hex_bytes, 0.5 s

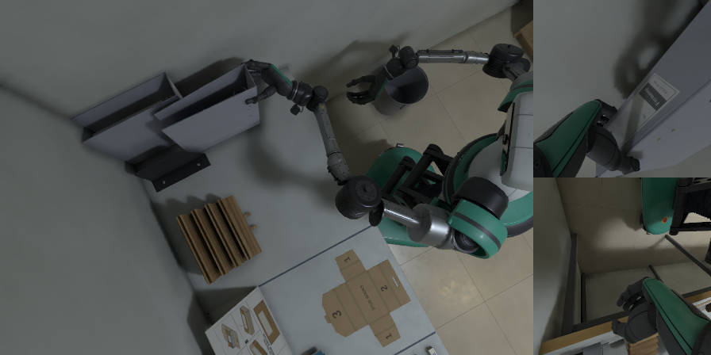R 305 1212 487, -98 18 -9, 19 81 -56, 24, tips 15 27 124, 21 66 125, 4 67 126, -13 67 122, -28 69 109. L -75 925 382, -88 -30 -38, 40 -1 -92, 73, tips 16 -1 125, 21 -95 127, 5 -83 126, -12 -85 122, -27 -90 108. Base. Camera 2008, -1 99 13, 100 1 0

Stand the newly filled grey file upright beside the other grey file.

800800800800800800BF580080080080080080080080080080080080080080080090E861B647E18038126788008008007FF8008008008008007FF808801800800800800800800
